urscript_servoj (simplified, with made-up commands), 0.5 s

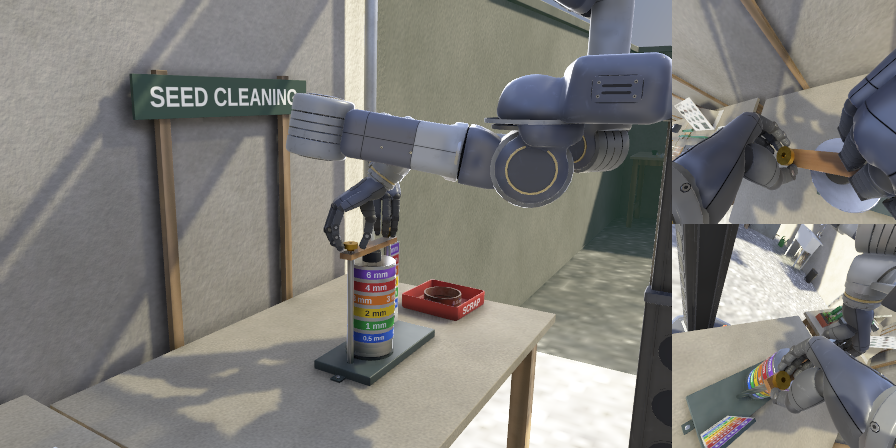R joints 31 83 -77 74 116 -93 -77, 461 -81 280, 0 1 -100, -55 83 1, 29, tips 15 25 125, 21 68 126, 4 69 125, -13 69 121, -28 72 110. L joints 18 99 -94 104 66 -101 117, 466 67 278, 0 -1 -100, -84 -55 0, 29, tips 15 -24 124, 21 -69 126, 4 -69 125, -13 -70 122, -27 -72 109. Torso joints 611. Base. Camera -139 1008 561, 55 -81 -21, -83 -56 0
right: servoj([0.5347, 1.4464, -1.3426, 1.2927, 2.0290, -1.6277, -1.3509])
right: rq_move(179)
right: set_thumb([0.015, 0.025, 0.125])
right: set_index([0.021, 0.068, 0.126])
right: set_middle([0.004, 0.069, 0.125])
right: set_ring([-0.013, 0.069, 0.121])
right: set_little([-0.028, 0.072, 0.110])
left: servoj([0.3070, 1.7353, -1.6403, 1.8168, 1.1437, -1.7701, 2.0483])
left: rq_move(177)
left: set_thumb([0.015, -0.024, 0.124])
left: set_index([0.021, -0.069, 0.126])
left: set_middle([0.004, -0.069, 0.125])
left: set_ring([-0.013, -0.070, 0.122])
left: set_little([-0.027, -0.072, 0.109])
set_torso([0.611])
set_base([0.000, 0.000, 0.0000])

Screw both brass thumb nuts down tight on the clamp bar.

right: servoj([0.4837, 1.4598, -1.3429, 1.2306, 2.0419, -1.7091, -1.4677])
right: rq_move(228)
right: set_thumb([0.016, 0.033, 0.123])
right: set_index([0.021, 0.061, 0.125])
right: set_middle([0.004, 0.065, 0.125])
right: set_ring([-0.013, 0.060, 0.122])
right: set_little([-0.028, 0.062, 0.110])
left: servoj([0.2449, 1.7716, -1.6770, 1.7530, 1.2248, -1.8196, 2.1745])
left: rq_move(231)
left: set_thumb([0.015, -0.031, 0.124])
left: set_index([0.021, -0.062, 0.125])
left: set_middle([0.004, -0.066, 0.125])
left: set_ring([-0.013, -0.060, 0.122])
left: set_little([-0.027, -0.062, 0.109])
set_torso([0.610])
set_base([0.000, 0.000, -0.0006])
